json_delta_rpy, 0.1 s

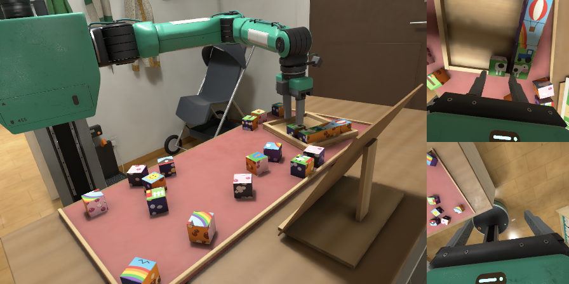R 514 -199 331, 0 0 -100, 0 -100 0, 110. L 465 619 85, -1 1 -100, 99 -13 -1, 48. Base. Camera 1077 73 385, -83 38 -41, 46 88 -11

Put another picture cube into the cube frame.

{"left": {"position": {"x": 4.0, "y": -24.7, "z": 3.4}, "rotation": {"roll": 0.0, "pitch": 0.0, "yaw": -5.2}, "grip": 0.47}}
